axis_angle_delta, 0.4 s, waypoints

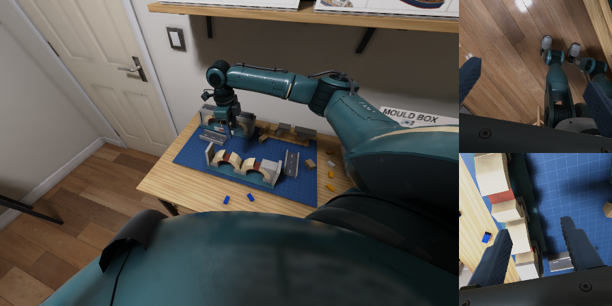R 493 -240 1010, -14 -14 -98, 70 -72 1, 53. L 300 301 1193, 0 0 -100, 0 -100 0, 110. Base. Head -26 50. Camera 98 -34 1409, 57 -29 -77, -44 -90 0

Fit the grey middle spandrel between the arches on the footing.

right position: 2.4 -16.7 0.3; rotation: 0.75 -0.66 -0.07 5.3
left position: 0.0 0.0 0.0
base: 0.0 0.0 0.0
head: 0.0 -0.1
